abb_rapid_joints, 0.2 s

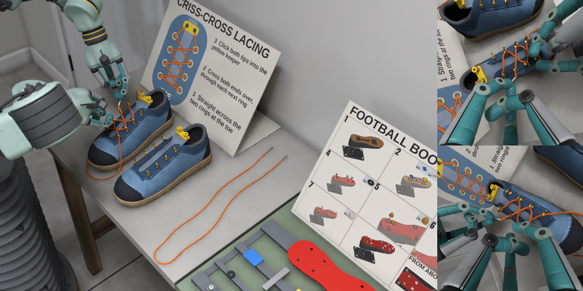R joints 121 17 -118 134 -157 68 91, 469 36 123, 64 42 -65, -57 -31 -76, 18, tips 0 24 115, 12 6 146, -12 7 146. L joints 103 40 -91 107 -103 81 -104, 512 89 125, 18 -40 -90, -86 -50 5, 10, tips 0 -28 100, 5 -1 144, -5 -1 144. Torso joints 204. Base. Camera 423 -1027 1000, 22 68 -70, 95 -31 0
T_ROB_R: MoveAbsJ [120.7,17.5,-117.6,134.5,-157.3,68.3,91.4], vmax, fine, tool0;
T_ROB_R: g_MoveTo 18.1;
T_ROB_R: Set_thumb [0.0,24.2,114.8];
T_ROB_R: Set_index [11.6,6.3,146.4];
T_ROB_R: Set_middle [-11.8,7.1,146.4];
T_ROB_L: MoveAbsJ [102.5,39.8,-90.5,107.3,-102.9,80.8,-104.1], vmax, fine, tool0;
T_ROB_L: g_MoveTo 10.0;
T_ROB_L: Set_thumb [0.0,-28.4,100.3];
T_ROB_L: Set_index [5.0,-0.7,144.3];
T_ROB_L: Set_middle [-5.4,-1.1,144.4];
Set_torso [203.7];
Set_base [0.0,0.0,0.0];

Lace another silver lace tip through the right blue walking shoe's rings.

T_ROB_R: MoveAbsJ [121.4,19.3,-117.6,132.6,-154.6,63.8,88.2], vmax, fine, tool0;
T_ROB_R: Set_thumb [0.0,24.2,114.7];
T_ROB_R: Set_index [11.9,6.5,146.6];
T_ROB_R: Set_middle [-12.3,7.5,146.4];
T_ROB_L: MoveAbsJ [103.4,38.7,-90.0,104.7,-100.3,82.8,-105.5], vmax, fine, tool0;
T_ROB_L: g_MoveTo 20.2;
T_ROB_L: Set_thumb [0.0,-28.4,100.4];
T_ROB_L: Set_index [-13.5,0.3,133.4];
T_ROB_L: Set_middle [11.9,3.5,133.4];
Set_base [0.0,0.2,0.0];
